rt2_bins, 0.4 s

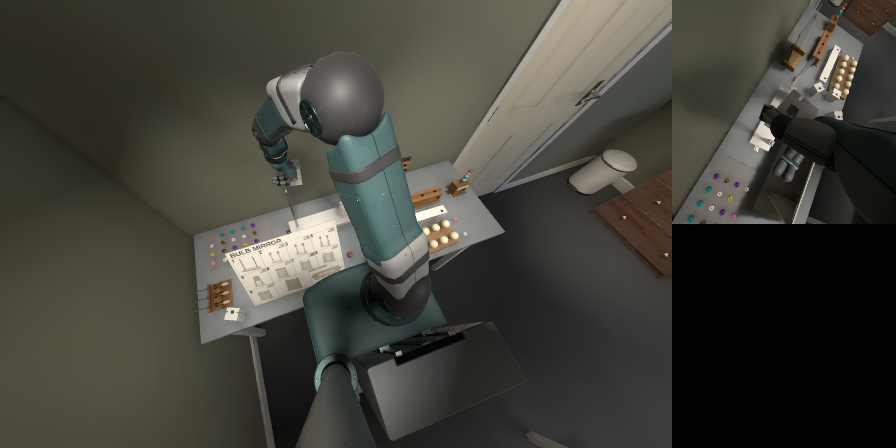R 537 202 411, 16 60 -78, -16 -77 -62, 0, tips 80 71 76, 20 38 112, 5 40 110. Base. Head -18 62. Camera 1 154 1028, 45 -14 -88, -31 -95 0

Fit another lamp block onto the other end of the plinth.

0 108 154 129 127 131 165 254 128 128 128 128 128 128 128 128 128 128 128 128 128 128
